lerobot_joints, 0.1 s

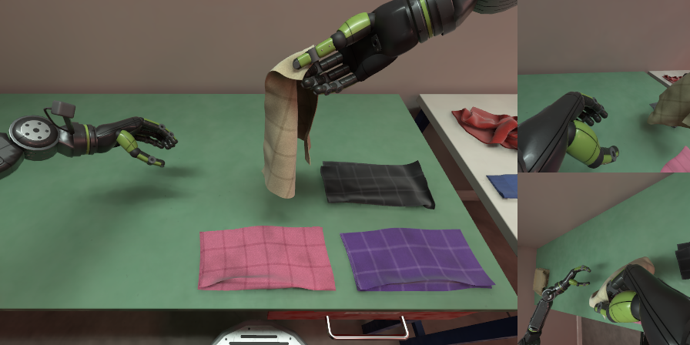R joints 127 52 -113 106 144 -47 80, 437 -58 1222, -33 91 -25, 72 8 -69, 0, tips 15 41 125, 21 52 126, 4 49 127, -13 47 122, -28 49 109. L joints 62 71 -75 99 129 -33 5, 490 217 985, -14 -77 -62, -98 19 -1, 50, tips 15 -14 125, 21 -79 125, 4 -79 125, -13 -80 122, -28 -82 110. Torso joints 440. Base. Head 0 52. Camera 98 1 1403, 62 0 -78, 0 -100 0
{"right_j1.pos": 127.1, "right_j2.pos": 52.5, "right_j3.pos": -112.8, "right_j4.pos": 105.9, "right_j5.pos": 143.8, "right_j6.pos": -47.2, "right_j7.pos": 80.2, "right_grip.pos": 0, "right_thumb_x.pos": 15.2, "right_thumb_y.pos": 40.5, "right_thumb_z.pos": 125.4, "right_index_x.pos": 21.3, "right_index_y.pos": 51.6, "right_index_z.pos": 126.0, "right_middle_x.pos": 3.7, "right_middle_y.pos": 49.4, "right_middle_z.pos": 126.8, "right_ring_x.pos": -12.5, "right_ring_y.pos": 47.3, "right_ring_z.pos": 121.9, "right_little_x.pos": -28.0, "right_little_y.pos": 49.0, "right_little_z.pos": 109.5, "left_j1.pos": 62.3, "left_j2.pos": 70.9, "left_j3.pos": -74.6, "left_j4.pos": 99.2, "left_j5.pos": 128.7, "left_j6.pos": -33.5, "left_j7.pos": 4.6, "left_grip.pos": 52, "left_thumb_x.pos": 15.0, "left_thumb_y.pos": -14.1, "left_thumb_z.pos": 124.5, "left_index_x.pos": 21.1, "left_index_y.pos": -79.1, "left_index_z.pos": 125.5, "left_middle_x.pos": 3.8, "left_middle_y.pos": -79.4, "left_middle_z.pos": 125.2, "left_ring_x.pos": -12.7, "left_ring_y.pos": -79.7, "left_ring_z.pos": 121.7, "left_little_x.pos": -27.8, "left_little_y.pos": -82.1, "left_little_z.pos": 109.7, "t1.pos": 440.2, "forward.pos": 0.0, "left.pos": 0.0, "turn_left.pos": 0.0, "pan.pos": 0.2, "tilt.pos": 51.6}

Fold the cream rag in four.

{"right_j1.pos": 127.0, "right_j2.pos": 52.3, "right_j3.pos": -112.6, "right_j4.pos": 105.3, "right_j5.pos": 144.0, "right_j6.pos": -47.6, "right_j7.pos": 79.9, "right_grip.pos": 0, "right_thumb_x.pos": 16.9, "right_thumb_y.pos": 62.0, "right_thumb_z.pos": 117.0, "right_index_x.pos": 20.2, "right_index_y.pos": 40.0, "right_index_z.pos": 121.1, "right_middle_x.pos": 4.6, "right_middle_y.pos": 41.7, "right_middle_z.pos": 122.9, "right_ring_x.pos": -12.5, "right_ring_y.pos": 48.1, "right_ring_z.pos": 121.9, "right_little_x.pos": -27.8, "right_little_y.pos": 49.8, "right_little_z.pos": 109.5, "left_j1.pos": 59.0, "left_j2.pos": 72.6, "left_j3.pos": -73.3, "left_j4.pos": 101.1, "left_j5.pos": 132.6, "left_j6.pos": -31.1, "left_j7.pos": 2.6, "left_grip.pos": 52, "left_thumb_x.pos": 15.0, "left_thumb_y.pos": -13.5, "left_thumb_z.pos": 124.5, "left_index_x.pos": 20.8, "left_index_y.pos": -78.9, "left_index_z.pos": 125.7, "left_middle_x.pos": 3.7, "left_middle_y.pos": -79.0, "left_middle_z.pos": 125.6, "left_ring_x.pos": -12.7, "left_ring_y.pos": -79.6, "left_ring_z.pos": 121.5, "left_little_x.pos": -27.7, "left_little_y.pos": -82.3, "left_little_z.pos": 109.6, "t1.pos": 440.2, "forward.pos": 0.1, "left.pos": 0.0, "turn_left.pos": 0.0, "pan.pos": 0.2, "tilt.pos": 51.6}
